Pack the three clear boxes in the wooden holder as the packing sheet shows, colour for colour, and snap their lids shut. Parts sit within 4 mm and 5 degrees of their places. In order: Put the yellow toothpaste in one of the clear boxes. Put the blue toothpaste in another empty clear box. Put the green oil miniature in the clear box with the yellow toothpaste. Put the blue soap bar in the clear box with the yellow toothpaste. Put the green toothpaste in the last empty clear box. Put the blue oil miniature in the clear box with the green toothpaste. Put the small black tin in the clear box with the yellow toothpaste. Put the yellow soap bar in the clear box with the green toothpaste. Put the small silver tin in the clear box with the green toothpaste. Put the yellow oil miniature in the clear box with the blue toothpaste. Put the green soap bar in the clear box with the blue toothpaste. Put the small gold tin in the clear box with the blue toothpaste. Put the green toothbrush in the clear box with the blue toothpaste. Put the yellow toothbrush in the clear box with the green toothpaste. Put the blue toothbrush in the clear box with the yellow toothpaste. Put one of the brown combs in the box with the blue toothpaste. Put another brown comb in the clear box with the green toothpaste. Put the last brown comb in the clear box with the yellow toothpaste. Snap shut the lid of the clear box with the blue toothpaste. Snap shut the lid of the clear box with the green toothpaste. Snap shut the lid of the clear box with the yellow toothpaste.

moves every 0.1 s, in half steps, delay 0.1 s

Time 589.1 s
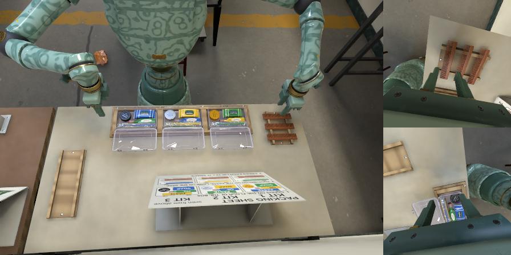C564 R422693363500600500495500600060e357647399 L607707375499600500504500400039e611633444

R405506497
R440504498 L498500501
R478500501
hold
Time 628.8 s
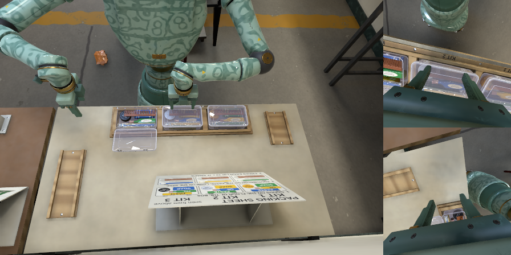C564 R406694362500600501496499600060e350645407 L501711377501600500600499505076e571657395

hold
hold
hold
R519498485509526498500 L529468498500534500500
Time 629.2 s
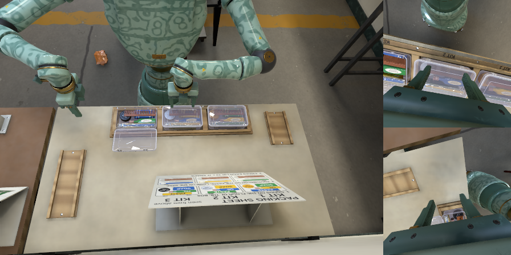C564 R406694362500600501496499600060e350645407 L502709377501600500600499505076e571656394

R537494469519552498540 L556436495500570500484
R550492459522562496540 L576430490501584502500e562462525
R550492459521562494534 L581438491503584500500e561472537
R548494461521564491500 L590454492502586499500
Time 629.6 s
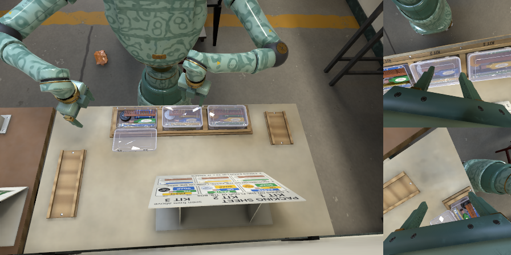C564 R415693355506599515536484592104e359644396 L516695375500600500588500452060e583649399

R547494459519564488500 L596472490500586500500
R550498459517564487500e532508473 L600490489500586500500
R553500457513562485500e528516481 L601500488499584498500
R550508457512562483500 L603506489500584497500
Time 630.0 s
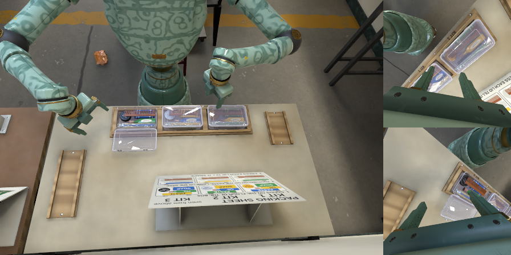C564 R424692347521595522568470567104e365644390 L534692373499600500549500413060e593648409

R549514455511564481500 L596506490500578497500
R549516455509564478500 L559504495500550500500
R547518456506562478500 L520502500
R535516463503552480500
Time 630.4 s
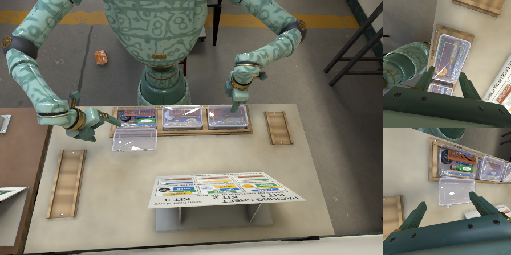C564 R436696336544589513586454522104e370650388 L550693372500600501506501400060e601648421

R525512473499538486500
R517508482498524491500 L500498500499500498500
R511504489498514494500
hold
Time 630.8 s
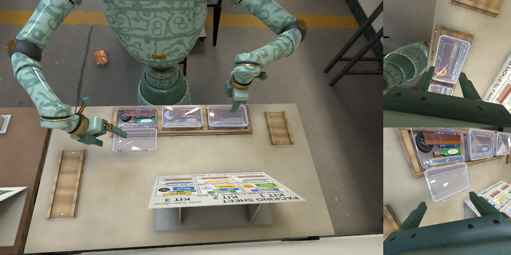C564 R440698331552585503585447504104e371653389 L550693371500600500506500400060e601648421

R500502500
hold
hold
hold
R511518501500502500500
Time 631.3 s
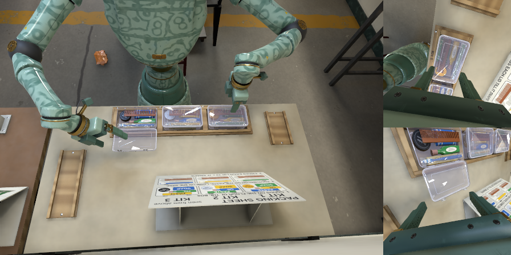C564 R440698331553585502585447504104e371653390 L550693371500600500506500400060e601648421

R521538501
R524546502
R523542500
R524534502
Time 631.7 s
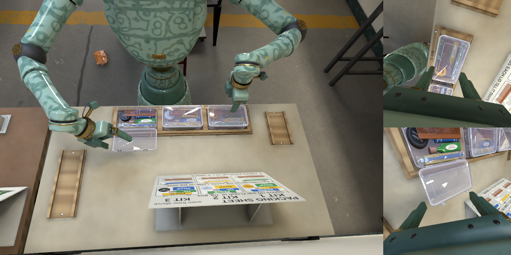C564 R444706331553585502585447503104e375658389 L550693371500600500506500400060e600648421

R525524503
R516498505
R505470506
R499448516
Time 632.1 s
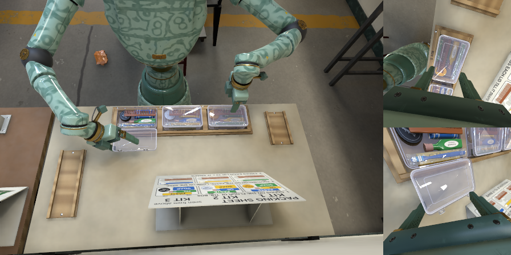C564 R448708331553585502585447503104e376658389 L550693371500600500506500400060e600648421

R499438528
R499438541
R497444552
R496454564
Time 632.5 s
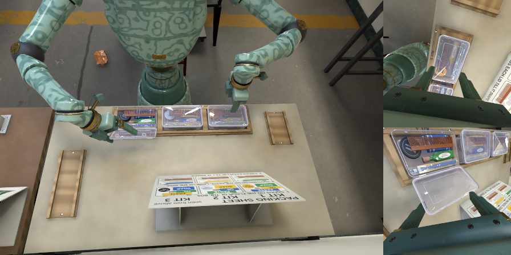C564 R448696338553585501585447503104e369653391 L550693371500600500506500400060e600648421

R495466572
R496482576
R496498576501500504472
R492518579501500522500
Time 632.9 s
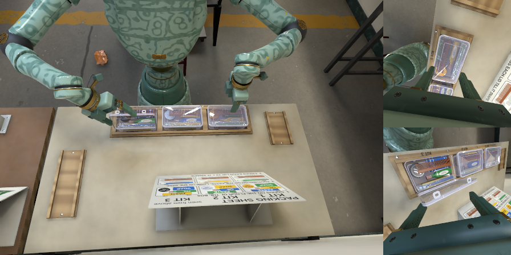C564 R447690353552585501585448503104e361650397 L550693371500600500506500400060e601648421

R492536582500500540500
R505552572499500548500e534506469
R521562560498500550500
R535568546498500550500
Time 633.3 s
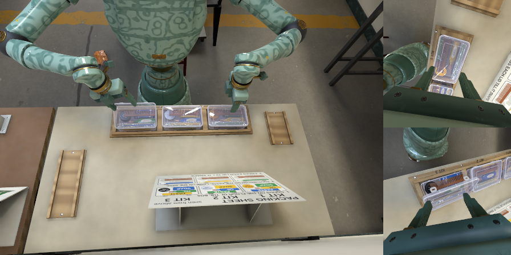C564 R448699369527596501596473503076e367651391 L550693371501600500506500400060e600647421

R540564532498500547500 L500500500
R526548518499500531500
R510532507
R500524503
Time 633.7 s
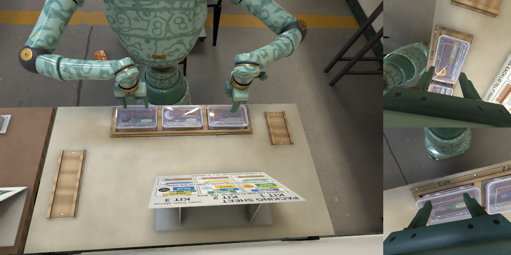C564 R454711375499600500600501503076e382654383 L550693371500600500506500400060e600648421

R498518501
R500510500
R500504500
R500488500
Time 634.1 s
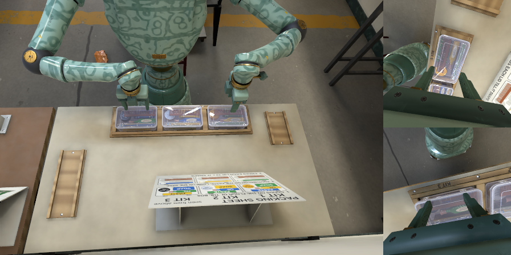C564 R454713375499600500600501503076e382655383 L549693372500600500506500400060e600648421

R498470501
R498472501
hold
R500498500
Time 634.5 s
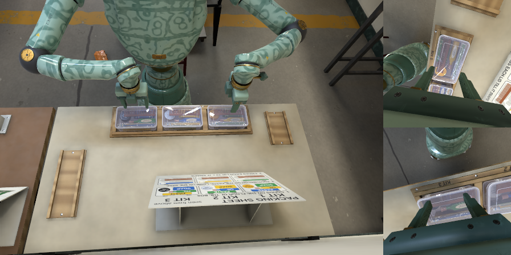C564 R454709375499600500600501503076e382652382 L550693371500600500506500400060e600648421

hold
R497492500
R482458496
R464424492e465450497
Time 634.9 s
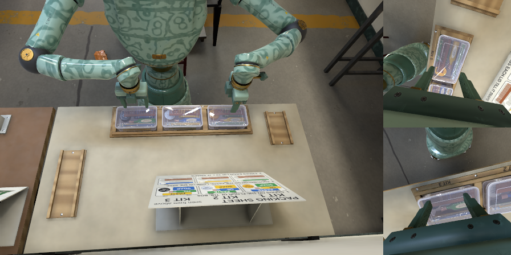C564 R453708375499600500600501503076e381649382 L550693371500600500506500400060e600648421

R451408489e456438501
R445412487e452436509
R430434481e439450526
R415460477501498502500e427468543
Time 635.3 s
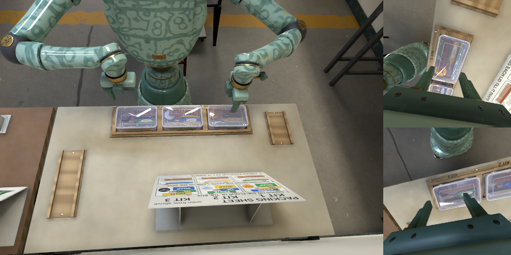C564 R443689372500600500600500503076e369637384 L550693371500600500506500400060e600647421

R402486477e427486556
R403502476e435498560
R438506485
hold
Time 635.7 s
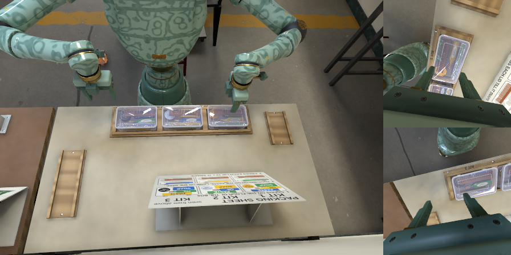C564 R423687367500600500600500503076e356636395 L549693371500600500506500400060e600648421

hold
hold
hold
hold
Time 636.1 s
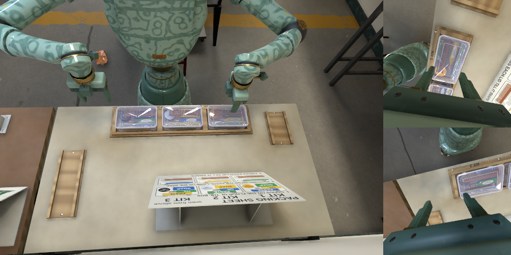C564 R423687367500600500600500504076e356636395 L550693371500600500506500400060e600648421

hold
hold
hold
hold
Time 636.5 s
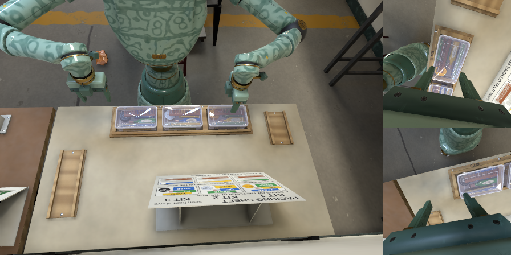C564 R423687367499600500600501504076e356636395 L550693371500600500506500400060e600648421

hold
hold
hold
hold
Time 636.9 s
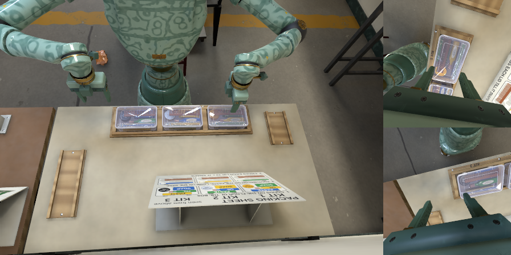C564 R422687367499600500600501504076e356636395 L549693371500600500506500400060e600648421

done
